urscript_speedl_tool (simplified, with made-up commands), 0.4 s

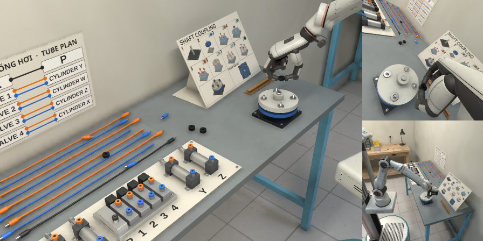R 360 764 1390, 0 100 1, -98 0 21, 9, tips 25 44 154, 26 85 156, 9 64 89, -14 61 80, -31 60 72. Base. Camera 880, -2 56 83, 100 4 0

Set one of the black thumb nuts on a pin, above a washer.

speedl(in_tool([0.031, 0.040, 0.051, -0.01, 0.00, -0.30]), a=5)
rq_move(255)
set_thumb([0.000, 0.000, 0.000])
set_index([0.000, 0.000, 0.000])
set_middle([0.000, 0.000, 0.000])
set_ring([0.000, 0.000, 0.000])
set_little([0.000, 0.000, 0.000])
set_base([0.000, 0.000, 0.000])
